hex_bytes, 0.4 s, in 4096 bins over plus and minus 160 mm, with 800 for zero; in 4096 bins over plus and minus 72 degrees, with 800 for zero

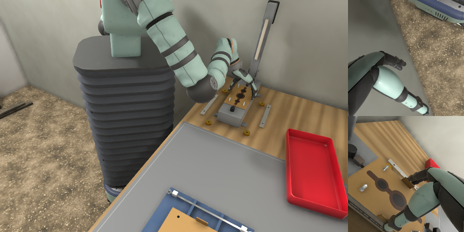R 303 534 808, 0 100 0, 87 0 -49, 81, tips 13 -12 102, 18 90 104, 3 89 105. L -321 866 1253, -72 67 18, -69 -71 -12, 81, tips 13 10 103, 18 -89 104, 3 -89 105. Base. Camera 1366, 2 64 77, 100 -3 0

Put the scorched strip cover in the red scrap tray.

7FA7FE7998008008001828008178018007ED8008007EE801800800800800800800000800800800800800800800800800800800800
